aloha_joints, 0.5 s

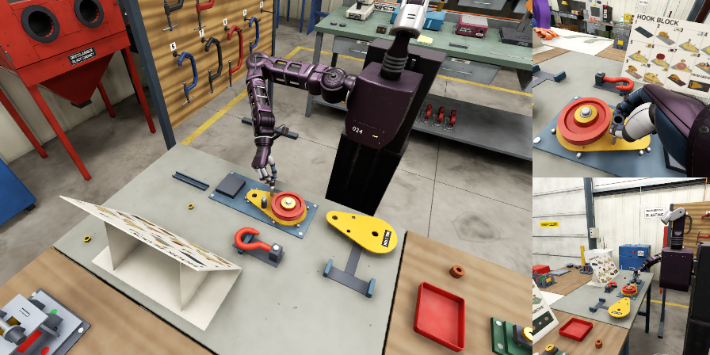R joints 60 92 -84 135 54 -26 70, 377 -211 107, 1 53 -85, 100 1 2, 13, tips 12 24 105, 20 49 105, 5 51 105, -9 36 47, -18 35 43. Torso joints 681. Base. Camera 951 142 787, -59 -39 -71, -57 82 2
[1.052, 1.604, -1.472, 2.361, 0.944, -0.459, 1.214, 0.16, 0.012, 0.024, 0.105, 0.020, 0.049, 0.105, 0.005, 0.051, 0.105, -0.009, 0.036, 0.047, -0.018, 0.035, 0.043, 0.681, 0.000, 0.000, 0.000]

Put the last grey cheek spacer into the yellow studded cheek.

[1.039, 1.595, -1.485, 2.353, 0.900, -0.445, 1.241, 0.00, 0.012, 0.037, 0.102, 0.019, 0.047, 0.104, 0.005, 0.042, 0.102, -0.009, 0.036, 0.047, -0.018, 0.035, 0.043, 0.681, 0.000, 0.000, 0.000]
